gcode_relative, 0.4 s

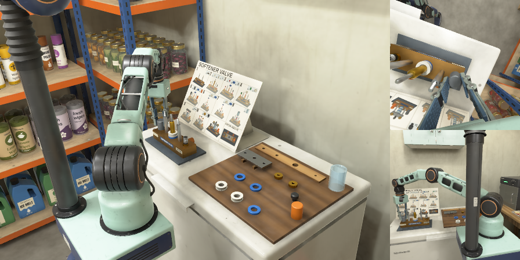R 446 540 93, -1 0 -100, -56 83 0, 32. Base. Camera -235 -722 784, 50 73 -46, 81 -59 -7

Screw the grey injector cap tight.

G91 G1 X0.0 Y0.0 Z0.0 A0.1 B0.0 C-0.2 S42.6
